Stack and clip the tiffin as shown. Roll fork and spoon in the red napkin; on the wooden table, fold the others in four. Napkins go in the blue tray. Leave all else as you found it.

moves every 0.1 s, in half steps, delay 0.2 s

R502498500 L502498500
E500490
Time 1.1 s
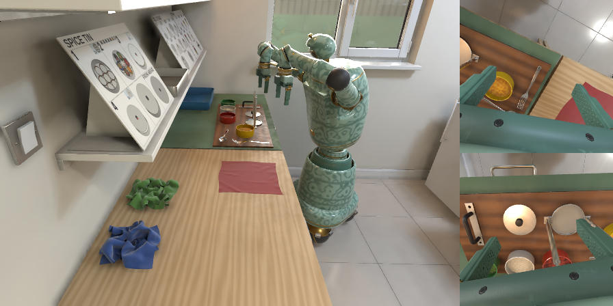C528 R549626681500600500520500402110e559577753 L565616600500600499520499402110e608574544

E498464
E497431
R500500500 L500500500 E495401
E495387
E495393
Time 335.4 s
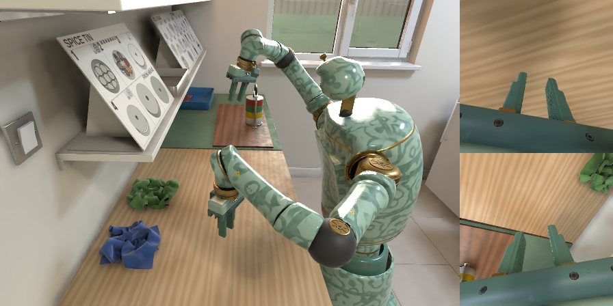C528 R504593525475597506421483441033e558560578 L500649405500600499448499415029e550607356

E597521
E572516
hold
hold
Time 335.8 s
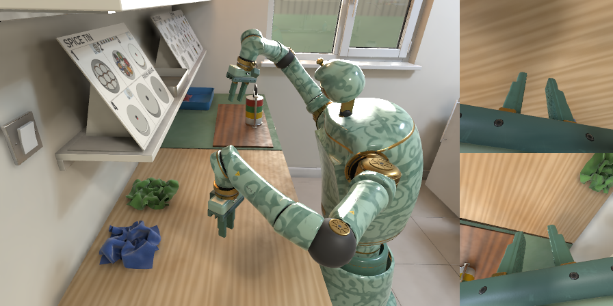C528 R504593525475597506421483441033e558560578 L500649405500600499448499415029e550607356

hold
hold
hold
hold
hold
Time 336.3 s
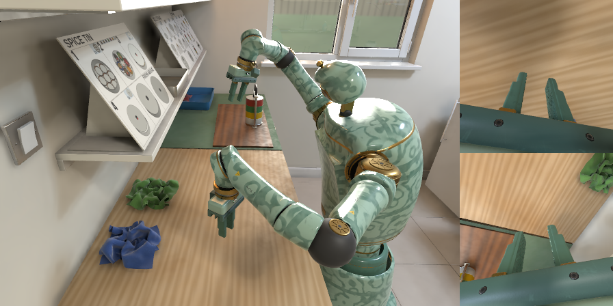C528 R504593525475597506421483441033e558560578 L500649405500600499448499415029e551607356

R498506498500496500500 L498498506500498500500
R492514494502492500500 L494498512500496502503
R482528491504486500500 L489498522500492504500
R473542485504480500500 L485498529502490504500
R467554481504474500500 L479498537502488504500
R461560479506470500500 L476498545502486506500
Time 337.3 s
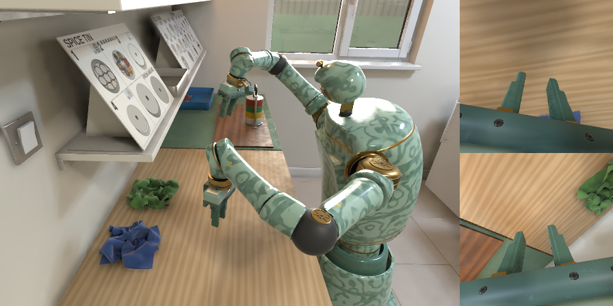C528 R493612518475597504443489418033e547569575 L492648418494600500462498407032e541606365

R459564475506470502500 L474498547502484506500
R459562477506470500500 L474496545502484506503
R461562477506470500500 L474498547502486508500
R461558477504472502500 L472502549502486508500
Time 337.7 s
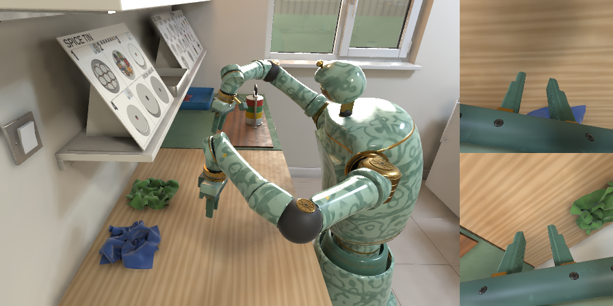C528 R484626513475597502464493407033e540575570 L486648428490599500474498403034e536605372

R459556477504476502500 L466506553502486508500
R459552477504480502500 L460508555502486508500
R461548477504484500500 L456512558502488508500
R461546477504486500503 L454516562504488510500
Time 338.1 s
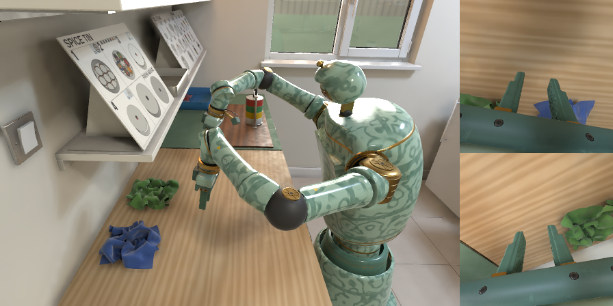C528 R476639508474597501481496402033e534582564 L478649439485599500484498401035e530605382

R461546479502486502500 L454518562504488510500
R461546479502486502500 L454516562504488510500
R467540481504488502500 L458514554502490510500
R471532483504490502500 L466512545502492508500
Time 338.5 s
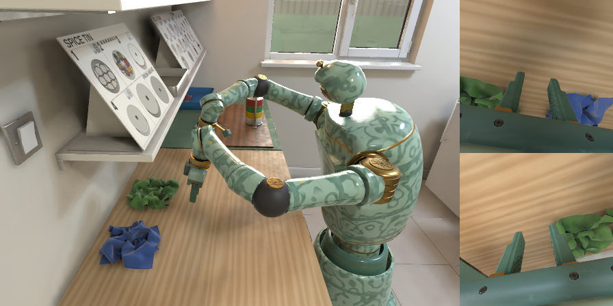C528 R467649503475597500492498400036e530589557 L468653452479598501493499400035e524607396

R480522487502492502500 L475508533502494506500
R488514492 L485504523
R496506496500498500500 L492502510500498504500
R498500498
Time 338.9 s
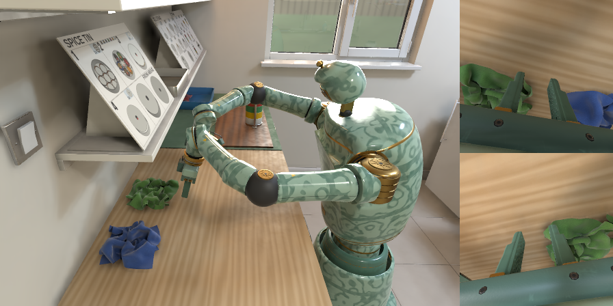C528 R463655500474597501498500400036e527593551 L462655459475597500498500400035e522609405

hold
hold
R498502500500500502500 L498500500
R492506500500500504500 L492504502500500504500
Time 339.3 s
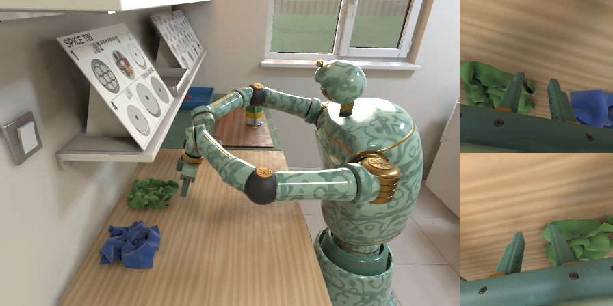C528 R462655500475597501498500400036e527593550 L462655460474597500499500400035e522609405

R484512499500500506500 L484510503500500506500
R478516497500500508497 L476514503500500508500
R472520497500500510500 L470518503500500510500
R470524497500500512500 L468522505500500512497
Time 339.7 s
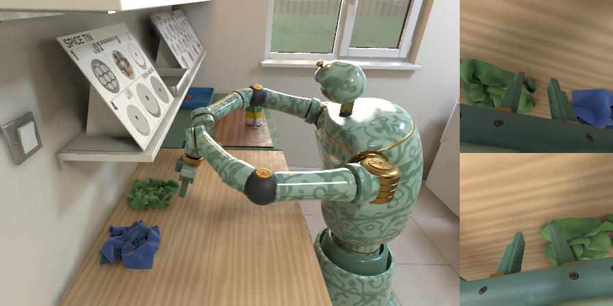C528 R459658499471596501498500400033e527595549 L458657460471596500498500400035e522611406

R472526497500500512500 L470522505500500512500
R474522497500500510500 L474520503500500510500
R480522499 L480518503
R486520501 L486518502
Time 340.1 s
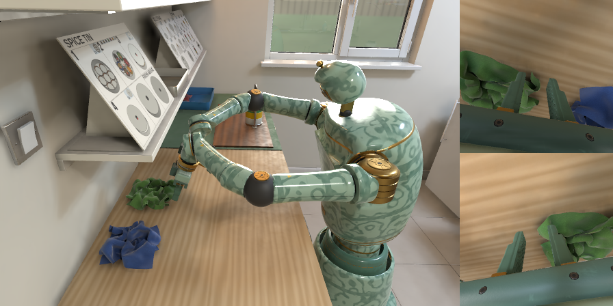C528 R454663499465593501498500400033e525600547 L452662461465594500499500400032e522614409

R490518500500500502500 L490520500500500502500
R490518500 L490518500
R492518500 L492518500
R492518500 L492518500
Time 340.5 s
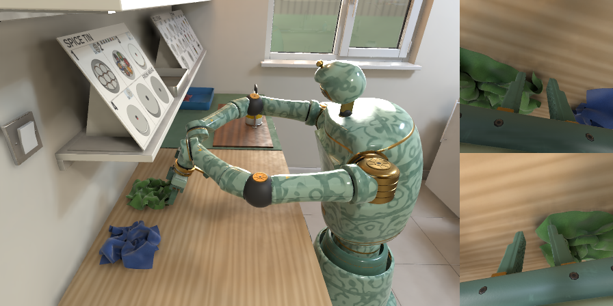C528 R450668499463593501498500400033e525603544 L449667461463593500499500400032e522617411

R494514500 L492516500
R494512500 L494512500
R496510500 L496508500
R498506500 L498506500
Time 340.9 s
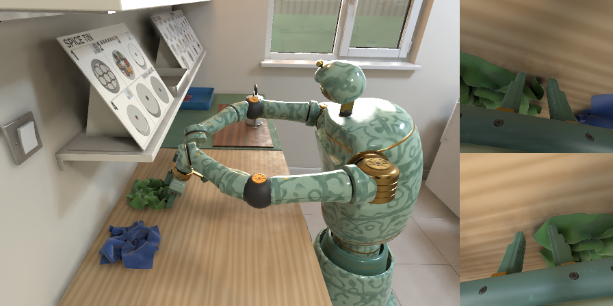C528 R448671499463593501498500400033e524606543 L447670461463593500498500400032e522619414

hold
hold
hold
hold
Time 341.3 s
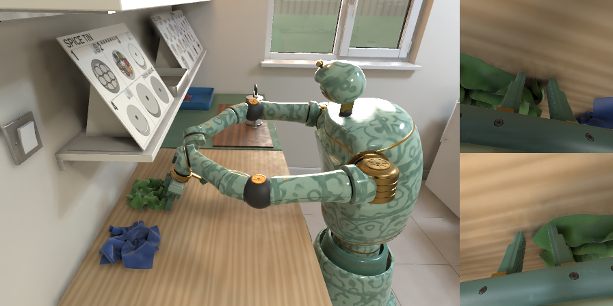C528 R448672499463593501498500400033e524607542 L446671461463593500498500400032e522619414

R502498498500500500493 L500498500500500500494
R502498496500500500487 L502498500500500500488
hold
R500498498500500500494 L502498500500500500494
R500498496
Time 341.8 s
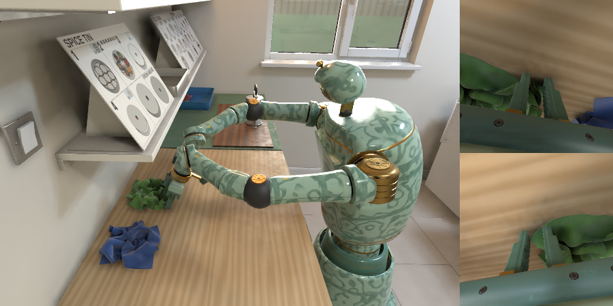C528 R448672498463593501498500400020e524607542 L446671461463593500498500400020e522619414

R502498496500500500495 L500498502500500500495
R502498496
R502498498500500500495 L502498502500500502495
R502500496
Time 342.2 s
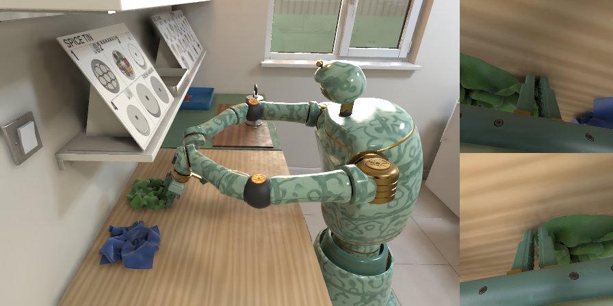C528 R448672497463593501498500400009e524607541 L446671461463593500498500400008e522619414

R502500496
R500500496
R500500496
hold
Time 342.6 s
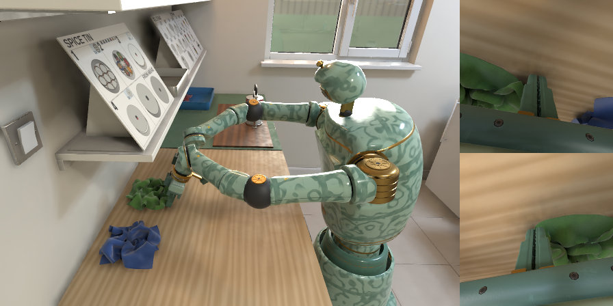C528 R448672497463593501498500400002e524607540 L446671461462593500498500400002e522619414

hold
R502498500
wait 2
R508496502 L508494500
R516490503 L516490497
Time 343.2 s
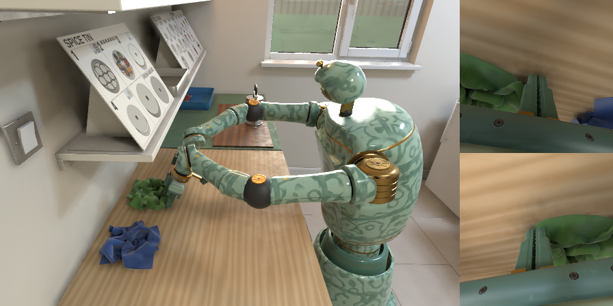C528 R448672496463593501498500400002e524607540 L446671461462593500499500400002e522619414

R528482505 L530482495
R538476505 L540474493
R546468506 L550466490502502498500
R550462506500500500500 L554460488
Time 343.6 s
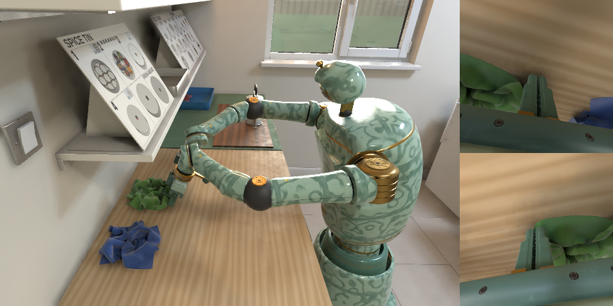C528 R453669497463593501498500400002e525603546 L452668461462592500499500400002e522618408

R552456506 L554456490
R552450506 L552450490
R550448506 L550448490
R548446506 L548448490
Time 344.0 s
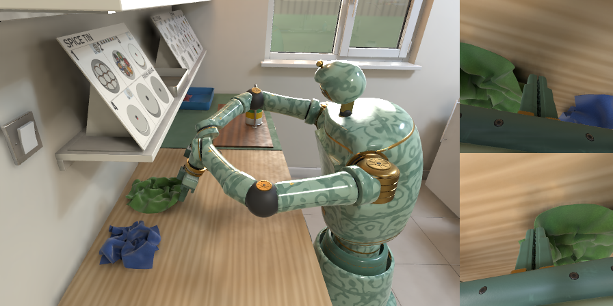C528 R464660499462593501498500400002e528595555 L463659459462593502498501400002e524613398

R548446506 L548448490
R548446506 L548446490498500500500
R544444504500500500500 L546444490
R542442504500500502500 L542442493500500502500
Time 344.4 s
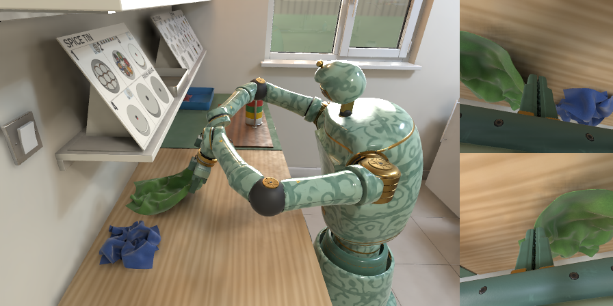C528 R472651500462593501498500400002e532586561 L471650457462592502498501400002e526606392

R536438503500500504500 L534438493500500504500
R532436503500500506500 L530436493500500506500
R528434503500500506500 L528434495500500506500
R526432503500500508500 L526432495500500508500
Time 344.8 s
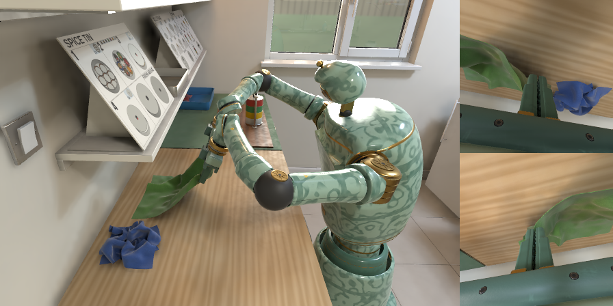C528 R481637501459591501498500400002e536578565 L480636455459591501497500400002e528597388

R526432501500500508500e522470511 L524430495500500508500
R526434501500500508500 L524432495500500508500
R524434503500500508500 L524432497500500508500
R524434503500500510500 L524434497498500510500
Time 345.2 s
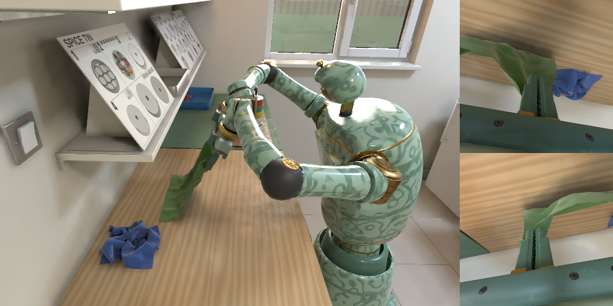C528 R486623502454589501498500400002e541571567 L485622454453589502497501400002e531588386

R522440501500500508500 L524440497500500508500
R520448501502500506500 L520450495500498506500
R514462501502500504500 L512462496500500504500
R510476502500500504500 L508476500500500504500
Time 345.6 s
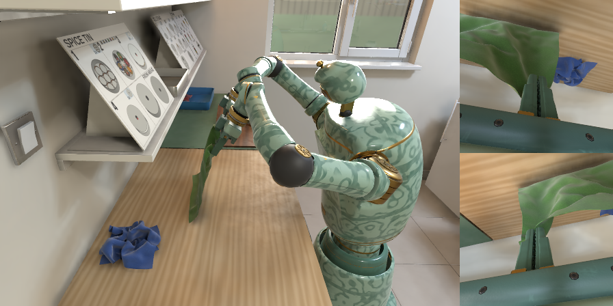C528 R490611502449586501498500400002e547565569 L489610454449586502498501400002e535579385

R504488500 L504488500
hold
L502498500
hold
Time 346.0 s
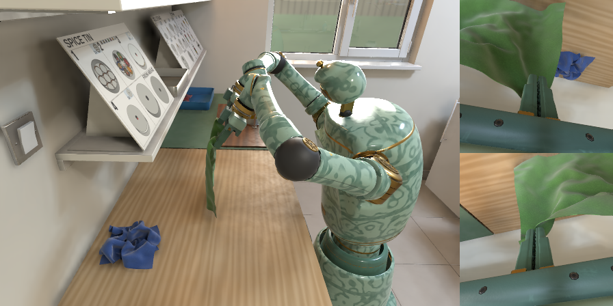C528 R491607503447585501498500400002e548564569 L490606454447585502498501400002e536578385

hold
hold
hold
hold
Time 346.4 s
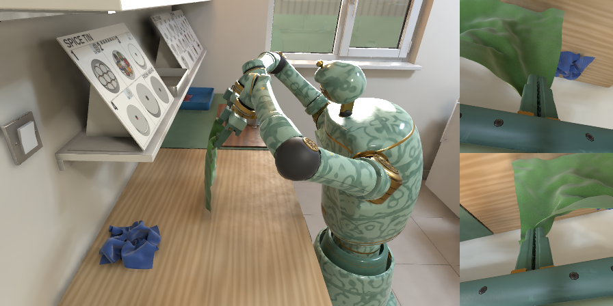C528 R491607502447585501498500400002e548564569 L491606454447585502498501400002e536577385

hold
hold
hold
hold
